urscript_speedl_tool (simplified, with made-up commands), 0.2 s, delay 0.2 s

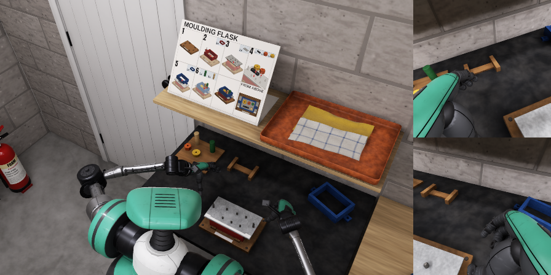R 195 1303 883, -41 86 30, 54 -3 84, 32, tips 15 14 124, 15 79 126, 6 44 74, -10 40 66, -21 39 60. L -41 1306 1043, 38 90 -21, -55 4 -84, 96, tips 15 25 115, 21 -120 116, 4 -119 118, -13 -118 115, -27 -106 101. Base. Camera 2186, -3 70 71, 100 4 0

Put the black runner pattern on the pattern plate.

right: speedl(in_tool([0.000, 0.000, 0.000, 0.00, 0.00, 0.00]), a=5)
right: rq_move(169)
right: set_thumb([0.000, 0.000, 0.000])
right: set_index([0.000, 0.000, 0.000])
right: set_middle([0.000, 0.000, 0.000])
right: set_ring([0.000, 0.000, 0.000])
right: set_little([0.000, 0.000, 0.000])
left: speedl(in_tool([-0.103, -0.088, -0.006, 0.04, -0.28, -0.16]), a=5)
left: rq_move(0)
left: set_thumb([0.000, -0.011, 0.008])
left: set_index([0.000, 0.028, 0.009])
left: set_middle([0.000, 0.036, 0.004])
left: set_ring([0.001, 0.039, -0.001])
left: set_little([0.000, 0.037, 0.012])
set_base([0.000, 0.000, 0.00])
